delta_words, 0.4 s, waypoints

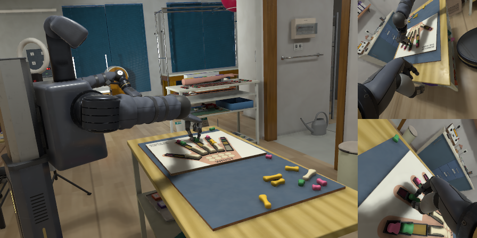R 50 420 1371, 6 98 -17, 95 0 32, 6, tips 15 32 124, 16 61 126, 7 45 62, -10 43 56, -22 42 51. L -278 301 1583, 0 100 0, -79 0 61, 20, tips 15 -23 125, 15 -71 126, 7 -44 74, -10 -41 66, -21 -39 60. Base. Camera 463, -2 23 97, 100 8 0

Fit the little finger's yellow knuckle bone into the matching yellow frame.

R right 2 up 22 near 3 tipaway 0 open 15t500490500i499511499m500500507r500498506l500498504 L right 0 close 1t500500500i499499500m500500500r500500500l500500500 B500500500
